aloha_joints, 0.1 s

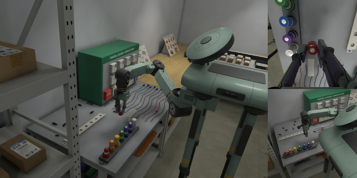R joints 43 111 -71 122 -62 94 -6, 563 150 146, 0 -1 -100, 100 -1 0, 27. Torso joints 592. Base. Camera -9 1142 857, 40 -81 -43, -88 -48 8
[0.747, 1.939, -1.237, 2.126, -1.083, 1.649, -0.105, 0.22, 0.592, 0.000, 0.000, 0.000]

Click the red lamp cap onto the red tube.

[0.579, 1.940, -1.251, 2.092, -1.092, 1.645, 0.026, 0.14, 0.592, 0.000, 0.000, 0.000]
